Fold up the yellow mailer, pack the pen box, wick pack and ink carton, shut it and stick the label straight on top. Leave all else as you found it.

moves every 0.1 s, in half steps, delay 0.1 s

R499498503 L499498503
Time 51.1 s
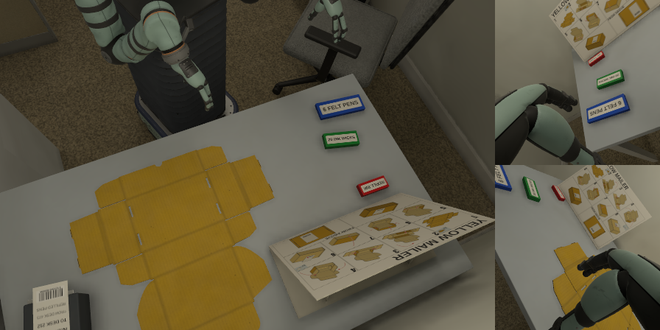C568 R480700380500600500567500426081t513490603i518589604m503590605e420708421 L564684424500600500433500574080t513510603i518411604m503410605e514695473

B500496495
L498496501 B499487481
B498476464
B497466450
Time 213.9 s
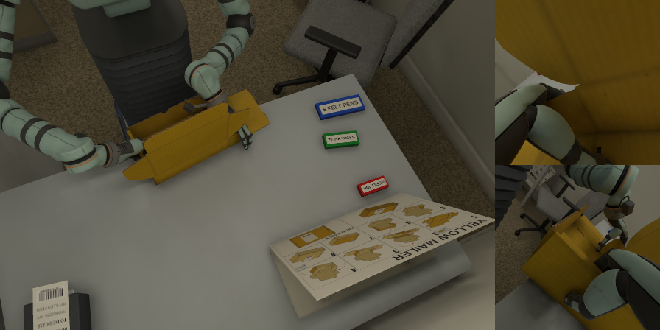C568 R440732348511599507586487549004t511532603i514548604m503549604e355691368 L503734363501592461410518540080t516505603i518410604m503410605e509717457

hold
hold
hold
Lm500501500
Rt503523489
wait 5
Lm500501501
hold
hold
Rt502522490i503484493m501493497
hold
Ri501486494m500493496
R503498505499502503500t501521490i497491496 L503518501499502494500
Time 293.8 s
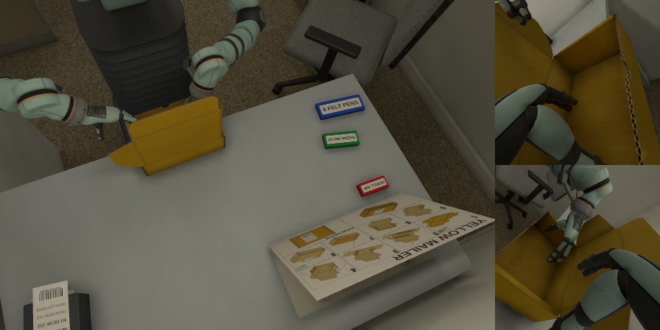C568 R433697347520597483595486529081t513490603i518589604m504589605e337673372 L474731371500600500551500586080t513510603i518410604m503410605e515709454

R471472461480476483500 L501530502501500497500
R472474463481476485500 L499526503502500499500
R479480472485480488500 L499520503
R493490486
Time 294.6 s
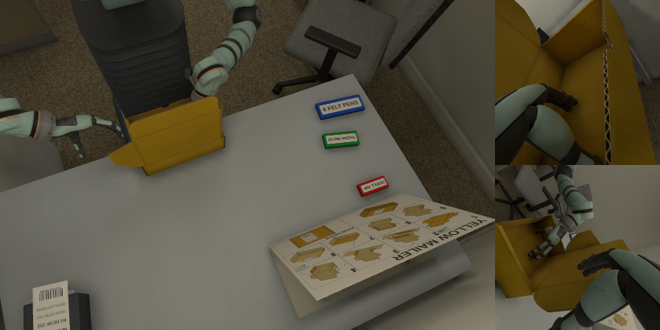C568 R427691337537589475584479551081t513490603i518589604m504589605e336675373 L474736371500600498551502586080t513511603i518410604m503411604e514710456

hold
Lt499499500
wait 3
Lt499499500
Lt499498500
Lt500497500
R499500498500496500500 Lt500496500
R504500494504486503500 Lt500496501m502499503
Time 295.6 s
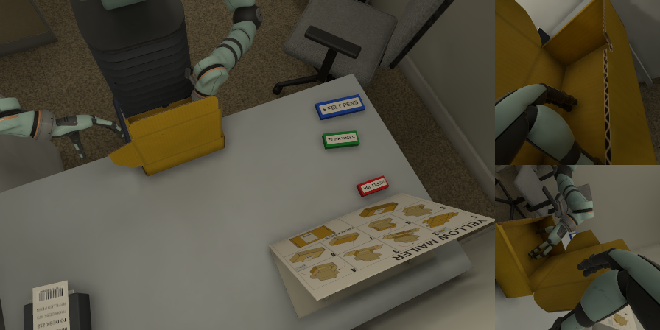C568 R427691337538589475583479552081t513490603i518589604m504589605e336675373 L474736371499600498550502586080t513509602i518410604m503410605e514710456

R508498489505476504500
R517496485505468504500
R521496480505464504500
R525496478505464504500 Lm501499501
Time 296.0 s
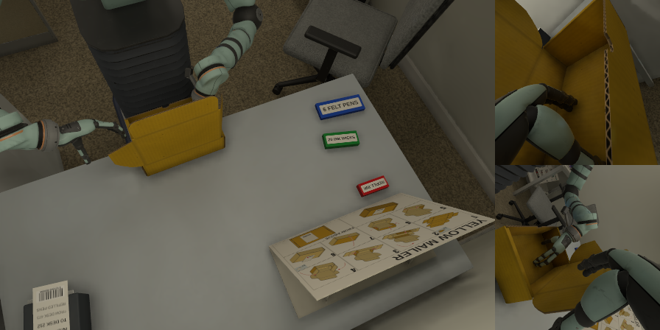C568 R431691335539591487570480569081t513490603i518589604m504589605e347672367 L474736371499600497550503586080t513507603i518410604m504411606e514710457

R527496482504468503500 Lt500499500
R537496497501482502500
R546496515
R547498521498504501500
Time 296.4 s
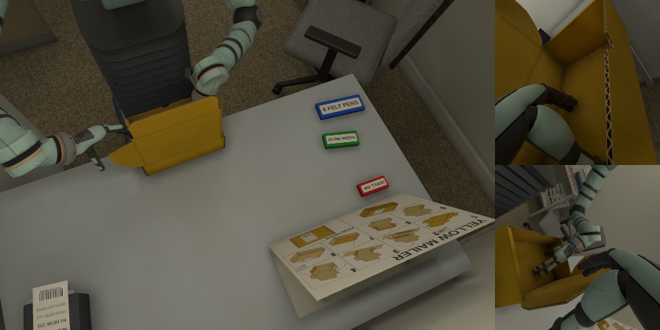C568 R439690334539592495559479578081t513490603i518589604m504589605e358669364 L474736371499600497550503586080t513507603i518410604m504411606e514710457

R539500518496510497500 Lm501499500
R525500514494520492500
R514498511493526490500 Lm500499500
R505496506496516493500
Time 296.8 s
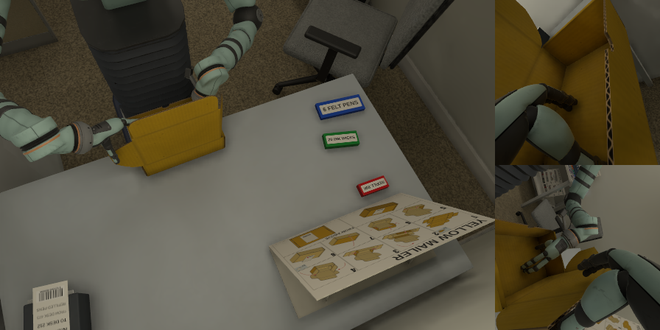C568 R445690338541590486568480570081t513490603i518589604m504589605e356673365 L474736371500600498550502586080t513507603i518410604m504410605e514710456

hold
Lm501499502
hold
R499500498 Lt501499500
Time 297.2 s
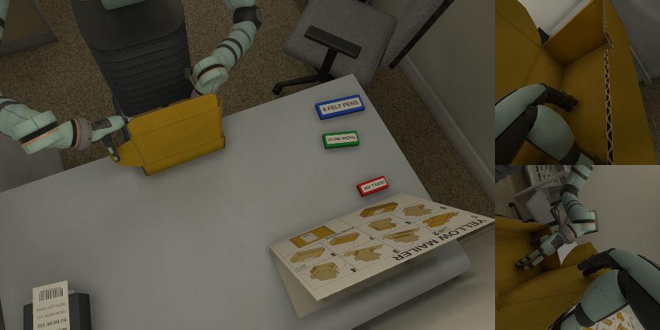C568 R445690338542589485569479569081t513490603i518589604m504589605e356674366 L474736371500600498551502586080t513507603i518410604m504410605e514710456

hold
R498500501500504500500t500503501i500492501m500496500
R495500507497518499500t500509501i500486501m500490500
R493502513496530497500t500512501i500484501m500487500
R493502517498532496500t501512500i500486500m499487500 Lm500499502
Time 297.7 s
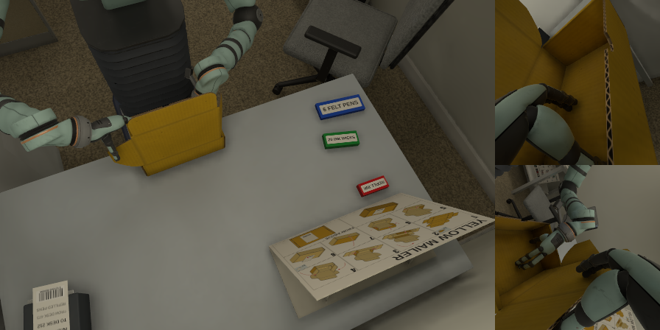C568 R445690338541589481573480565078t512492604i518581605m504585605e353675367 L474736371500600498551502586080t513507603i518410604m504410605e514710456

R492500515500530500500t501512500i500494500m499488500
R496500513503528501500t502505500m499495500
R497502513504528500500t503515500i499490500m499495500
R499502512505528502500t504526497i499481497m500491499
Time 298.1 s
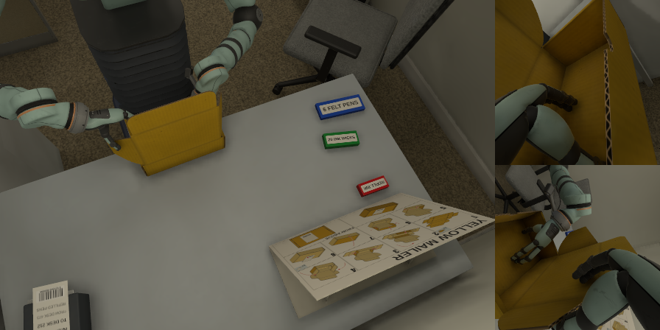C568 R443691342536589471587479545054t510505604i518569605m504574605e345676370 L474736371499600498551502586080t513507603i518410604m503410605e514710456

R502502513505528502500t504533493i499477495m500488498
R506500515504526500500t503523495i500487497m500492499
R511500517503524501500i500492499m500491499
R514498518503524501500t500482502i501520504m499504502
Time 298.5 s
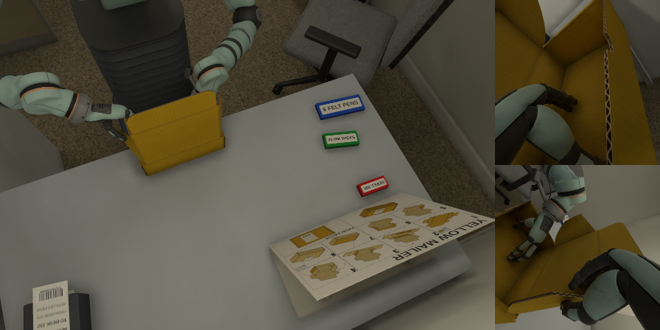C568 R443692345529590468595479525015t513528602i517547601m504563604e343676370 L474736371499600497551503586080t513507603i518410604m503411606e514710457

R514498518503520501500t501477503 Lt501499500m501498501
Rt501476501
R504498503500502500500t502486500
Rt503493499m500501500
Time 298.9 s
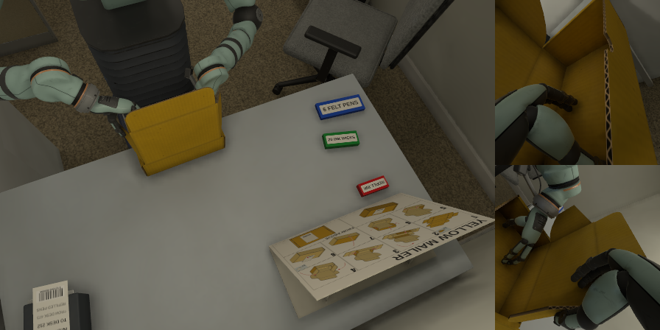C568 R445692347524591466597479514049t512505604i518567605m503567605e344676370 L474736371499600498551502586080t513506603i518410604m504410605e514710456

R499500498t503499500
Rt502502500
Rt502505501 L500498500500500500500
R500498500t501506501
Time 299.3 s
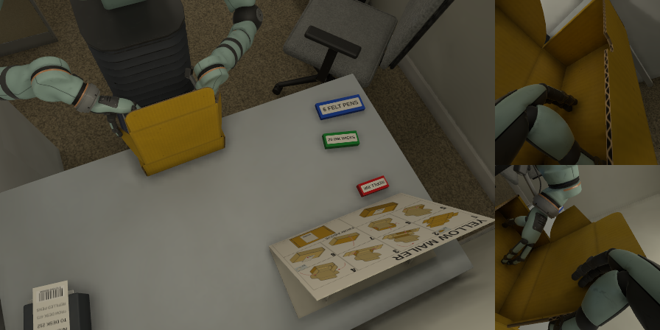C568 R445692347524591466597479514053t513502604i518568605m503567605e344676370 L474736371499600497551503586080t513506603i518410604m504410606e514710457

Rt501507500 Lm500500499
Rt501507500 L499500503t499500500
Rt501507500 Lt499500500
Rt501506500 Lt500499500
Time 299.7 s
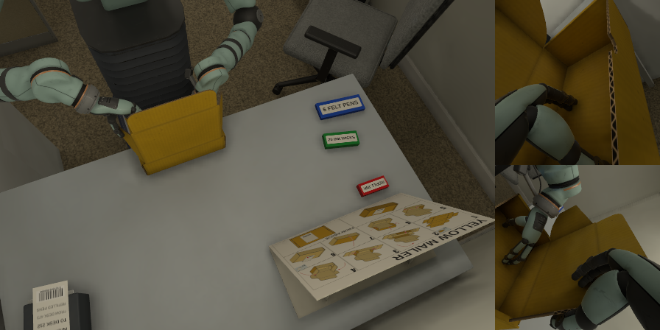C568 R445692347524591466597479514048t513507604i518568605m503567605e343676370 L474736371499600497551503586080t514507603i518410604m504409605e514710457

R507500505500502500500t500506500 L501502502502500499500m499501500
R520502512500510500500 L502512504506500499500
R531500520500514500500t500505500 L503518505510502497500m499502500
R530500518500510500500 L505520504
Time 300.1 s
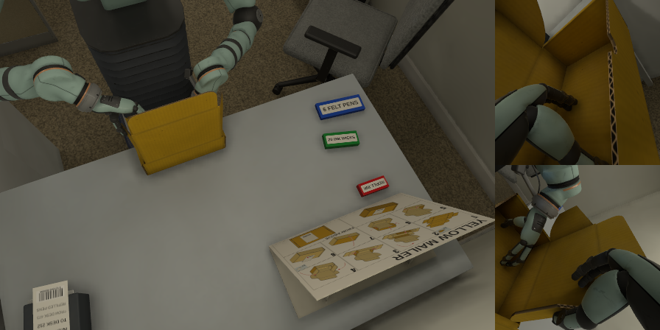C568 R447692349523591465597479509045t512510605i518568605m503567605e347677370 L474736371500600499551501586080t513506603i518410604m503408604e514710456

R522500509t502505500 Lm500504502
R513500503
Rt502505499 Li500501500m500505503
Rt502505499 Lm500506503
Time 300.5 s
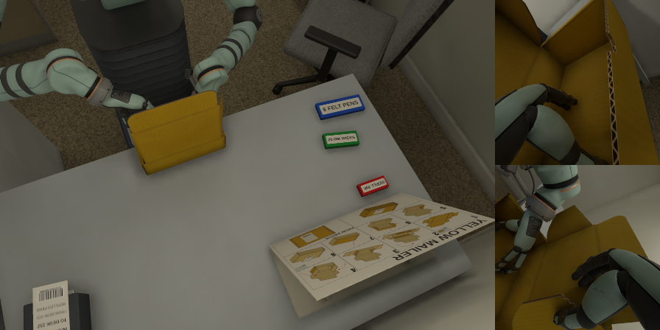C568 R451692351522591464598479507044t512511605i518568605m503567605e350678369 L474737371500600500551500586080t514506603i518410604m503408603e514709455

Rt503504499 Lt500500501m501506504
Lm501507504
hold
R500498500t502501500i500503500m500503500 Lt499500500
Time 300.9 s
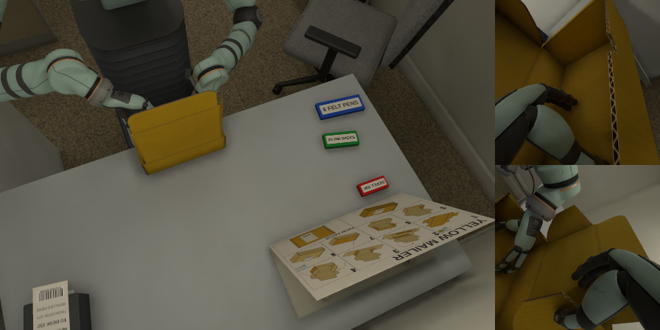C568 R451692350522591464598479507043t513512604i518568605m503567605e350678369 L474736371500600499551501586080t514506603i518411604m503408604e514710456

R484496495500498500500t502494501i500508500m500509500 Lm500507503
R470496490500496500500t502486501i500513500m500514500
R472498499500494500500t502480499i500516499m500516499 Lm500508503
R474500511500494500500t501479496i500513499m500514500 Lt499500500m500509504
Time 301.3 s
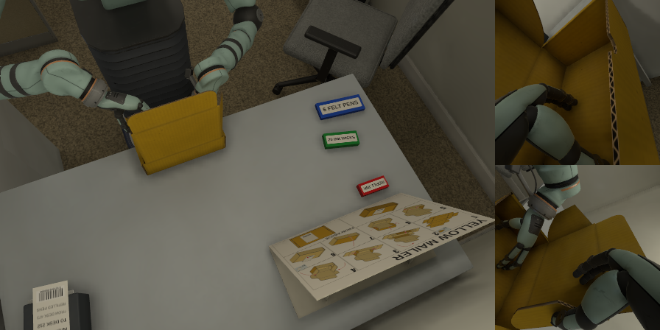C568 R446692349523591464597479509064t514502605i518578606m503579606e344677370 L474736371500600499551501586080t514506603i518411604m503408605e514710456

R464500525500490500500t501483495 Lm501509504
R453500531502488499500t499495498i500503499
R461494511511492487500t498502501 Lm501510503
R476490488521496476500t498505502 Lt498500500
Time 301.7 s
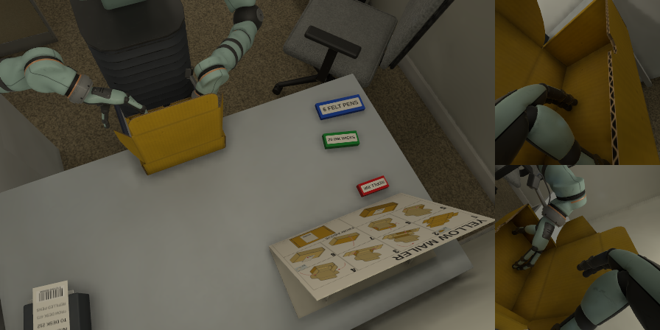C568 R438692355527590467596477516081t514485601i518588605m503590606e334675375 L474736371499600498551502586080t514506603i518411604m503408606e514710456

R483488475524498472500
R486488473524498472500e483526524
R485488476523498470500 Lm500511502
R485488476521498471500
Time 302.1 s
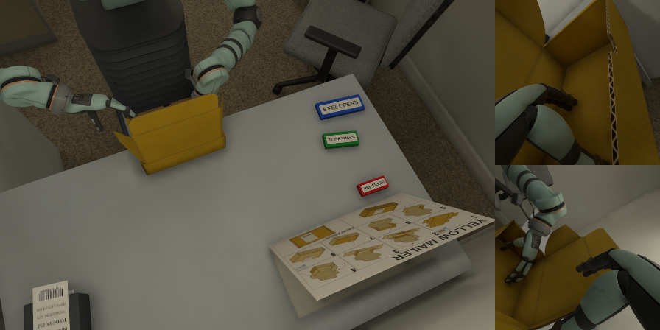C568 R434689350547587484588455511081t513490603i518586605m503590606e329680380 L474736371499600498551502586080t514506603i518411604m504409605e514710456

R485488476521498471500
R486488478523498470500
R487490480524498472500 Lt498499500
R487490480522498473500 Lm501511503
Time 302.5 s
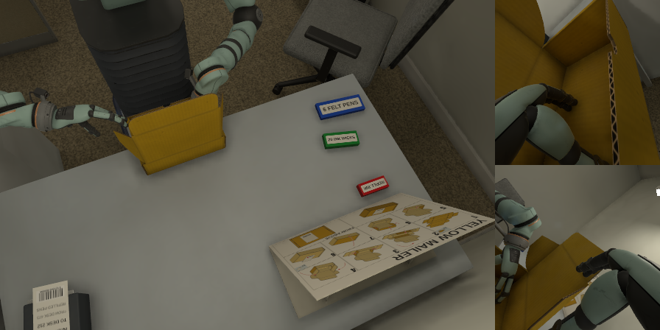C568 R431687345565576500576435503081t513490603i518586605m503590606e330688385 L474736371499600498551502586080t514507603i518411604m503409605e514710456

R488490477523498470500
R489490479524498472500
R493490477524498476500 Lm501512503
R502492474526498480500
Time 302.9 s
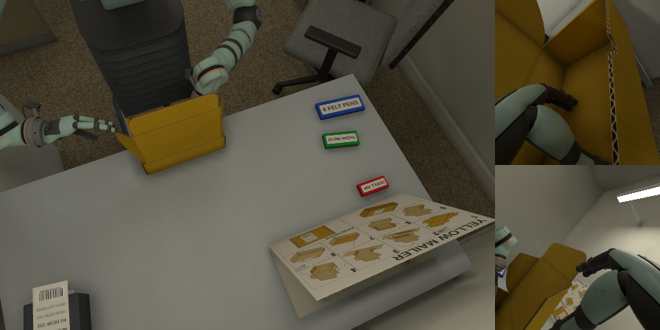C568 R429684341579559513561421491081t513490603i518586605m503590606e335696387 L474736371499600498551502586080t514507603i518411604m503409605e514710456

R519494468531498486500e545518488
R532496466535498493500e550508479
R538496469533500499500e542498476 Lm501513503
R542498481528500501500e539502484
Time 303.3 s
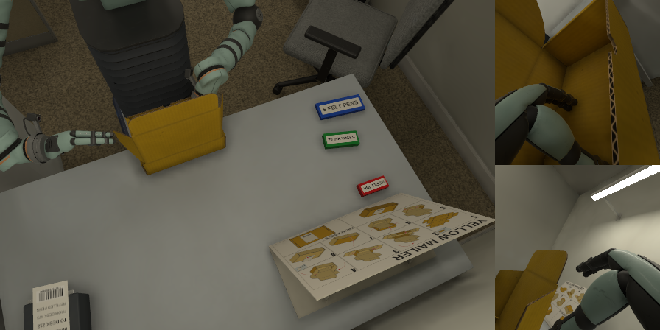C568 R433683334584547528554420472081t513490603i518586605m503590606e345697383 L474736371499600498551502586080t514507603i518411604m503409605e514710456

R551498503517502502500e536512495
R558496522508502503500
R560496530 Lm501513503
R561496527498500501500 Lt497499500
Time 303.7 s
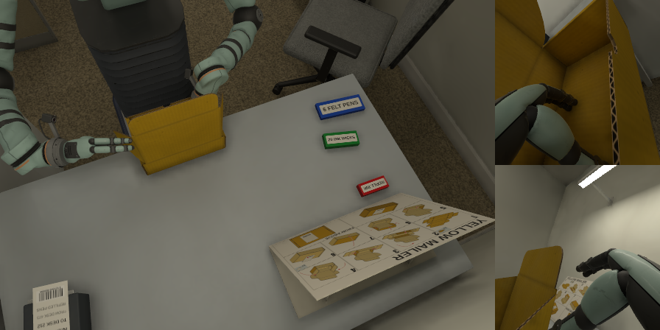C568 R444683336583545533555425463081t513490603i518586605m503590606e352699383 L474736371499600498551502586080t513507603i518411604m503409605e514710456

R557494520490496498500 Lm501514503
R552492514483492493500
R534494509476492492500
R514498511469494491500t501504501
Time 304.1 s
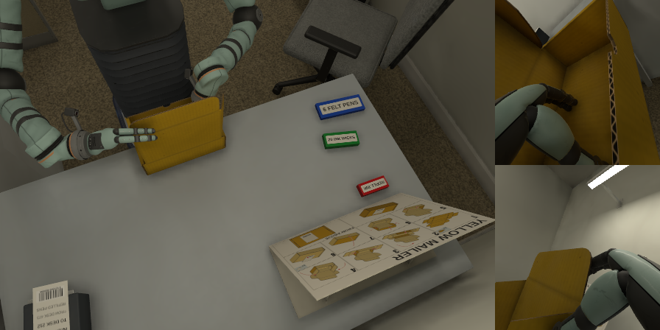C568 R455682340583545532554421472081t512487602i518586605m503590606e360700381 L474736371499600498551502586080t513507603i518411604m503410605e514710456

R505500509468496490500i500503499 Lt498498500m501514503
R503502510468496490500t499505502i500504499
R502502513468494490500
R499502516469494487500t496505501 Lm501515503
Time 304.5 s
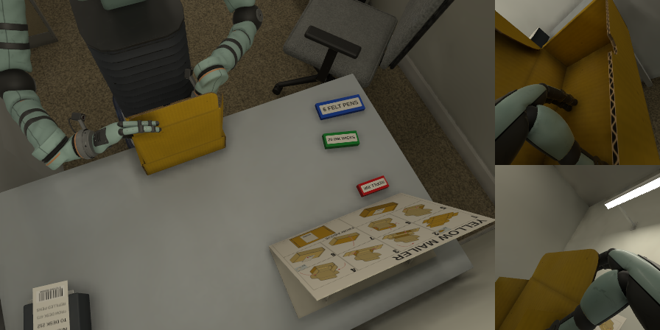C568 R455682342585546525549413494081t517488603i518589604m503590606e364703383 L474736371499600498551502586080t513507603i518411604m503409605e514710456

R498504514468494485500t494504500
R498504514468494485500t493503500i500501500
R497508513469494487500t492502500
R497512513468494485500t491502500i500499501 Lm501516503
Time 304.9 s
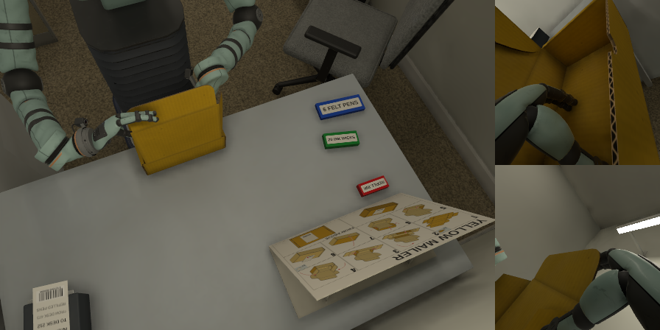C568 R454682345589542519539409515081t518490603i517592603m503590606e366705386 L474736371499600498551502586080t513507603i518411604m503409605e514710456

R497518513466492486500t489503500
R497524513466492486500t488502499i501498501
R497532513469490487500t488501499i501498501 Lm502517503
R497542511472490490500t489500498i501497501 Lt499499500
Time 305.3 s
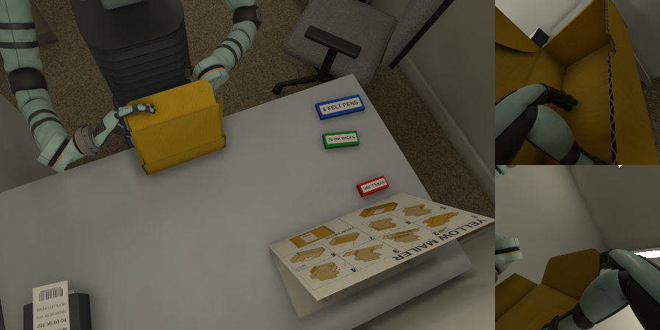C568 R453685348592537515530412538081t515495604i517591603m503590606e368707387 L474736371499600498551502586080t513507603i518411604m503409605e514710456

R498552505480494492500t491500498i501497501
R498554501489496497500t493500499
R499536498 Lm501518502
R495512498499502498500t497498499
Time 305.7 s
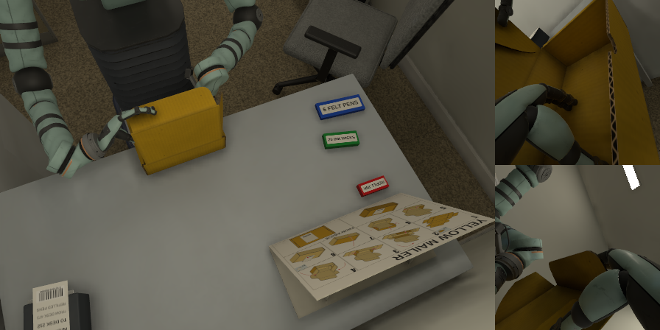C568 R452695350592536515525416548080t509498604i517591603m503590606e370708389 L474736371499600498551502586080t513507603i518411604m504409605e514710456

R472496499508508498500i502496502
R448486500515514499500t499497499i501495502m501498500
R437484501518518500500t498498499i501495502 Lm501518503
R432490503521520501500t503496501e437518544 Lm501519503
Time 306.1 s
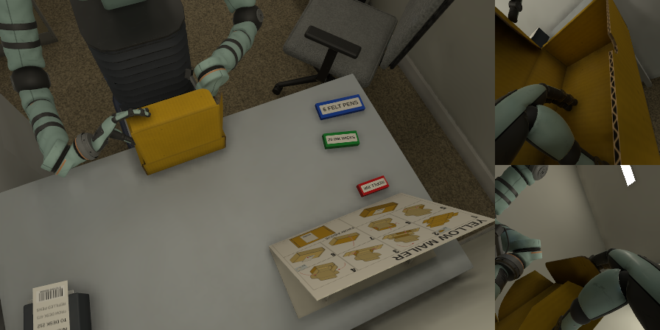C568 R445693350593535510528412539081t507495603i518590604m503590606e362712395 L474736371499600498551502586080t514507603i518411604m504409605e514710456

R427502506522522507500t505495501i500496502
R421514509520522512500t505495500m500501500
R421520512518522513500
R429518510517520511500i499501500
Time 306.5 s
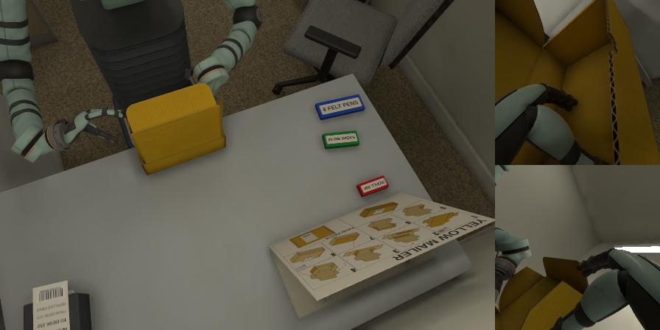C568 R429695351592540500539410520081t512490603i518586605m504589606e345714406 L474736371499600498551502586080t513507603i518411604m504410605e514710456

R460510505511512508500i499503499 Lm501519503
R489502501504504503500
hold
hold
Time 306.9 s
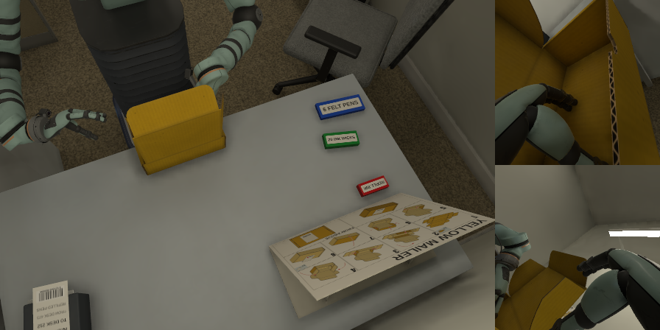C568 R421697351590544496545411511081t512489603i518588605m504590606e341714410 L474736370499600498551502586080t513507603i518411604m504410605e514710456

hold
hold
Lm501520502
hold
hold
Lm501520503
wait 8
Lm500520502
hold
hold
hold
Lt500499500
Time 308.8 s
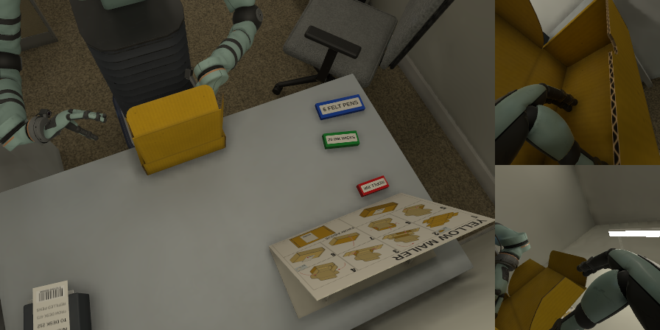C568 R421697351590544496544411511081t512489603i517587605m504590606e341714410 L474736370499600498551502586080t513507603i518411604m503411605e514710456

hold
hold
hold
hold
hold
Lm501519502
hold
hold
hold
hold
Lt500499500
hold
hold
hold
Lt501499501m501519503
hold
hold
hold
hold
hold
hold
hold
hold
hold
hold
hold
Lm501518502
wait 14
Lm501517502
hold
hold
hold
Lt501499500
hold
hold
hold
hold
hold
hold
hold
hold
hold
hold
hold
hold
hold
Lm500517503
hold
hold
hold
hold
hold
hold
hold
hold
hold
hold
hold
Lm501518502
hold
hold
hold
hold
hold
hold
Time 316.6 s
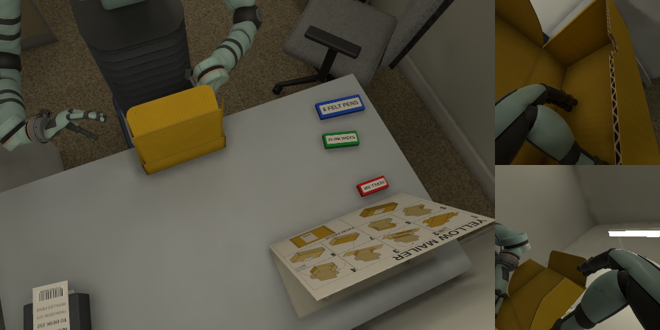C568 R421697351590544496544411511081t512489603i517587605m504590606e341714410 L474736370499600498551502586080t513507603i518411604m503410605e514710456

hold
Lm501517503
hold
hold
hold
hold
hold
hold
hold
hold
hold
hold
Lm500518503
hold
hold
hold
hold
Lm501518502
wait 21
Lt501499500m500517503
hold
hold
hold
hold
hold
hold
Lm501518502
hold
R503502501506504504500 L505500509
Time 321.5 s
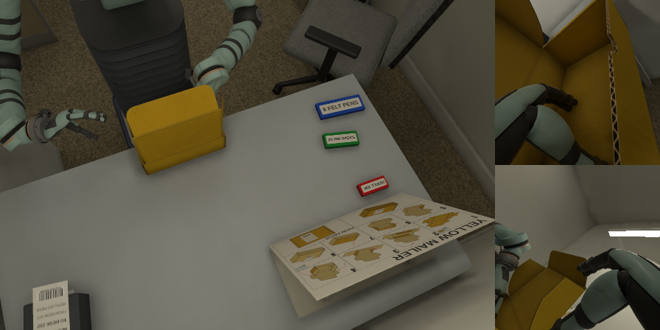C568 R421697351590544496544411511081t512489603i517587605m504590606e341714410 L474736370499600498551502586080t513507603i518411604m503410605e514710456

R504508500513510507500 L504472512507502496500
R505510502516514510500 L501438511504504498500t500503501
R505508504518514509500 L499412512t499504500m500494499
R503510505518514509500 L506406515502506499500t499503500m499486498
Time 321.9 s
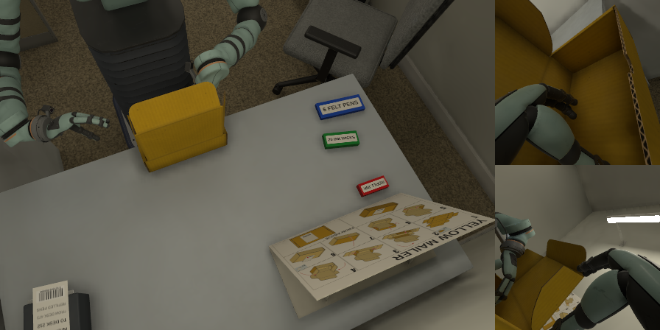C568 R422700351586550494550414496081t512489603i517587605m504590606e338715413 L474725372500600500553500585078t514509603i518411604m504425607e518706453

R502512504518514509500 L517410520502512499500m499485498e536460477
R503512501519512511500 L533422528501520502500
R505510502519512511500 L546434537501530502500
R505510502516514510500 L527456558500524500500
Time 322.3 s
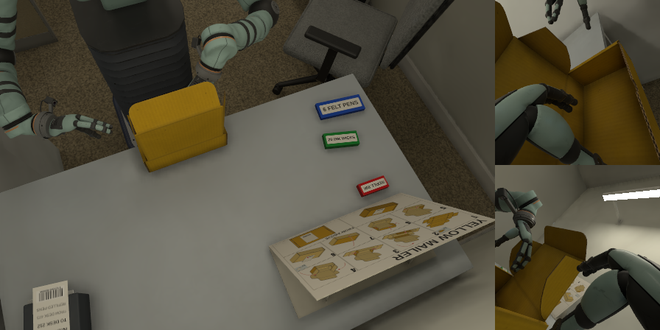C568 R423703351581558493556420479081t512489603i517587605m504590606e334713415 L480708378500600500565500576080t513510603i518411604m503411605e528697452

R505512502516514510500 L492482581e525496541
R504510503518514509500 L485496566503492505500e510512542
R502510504518514509500 L499500534504478512500
R503512501519514511500 L514502513504470516500
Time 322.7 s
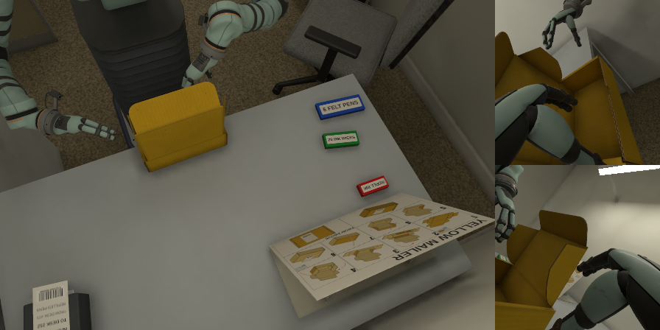C568 R423706351576564493558428462081t512489603i517587605m504590606e330711415 L479706391497600500562502579080t513510603i518411604m503411605e532697460

R505512497519514511500 L521502505504468516500
R504510500518512509500 L521502502504468516500
R504512503518512509500 L520502503504468516500
R504512503519514511500 L519502506503466514500e492518529
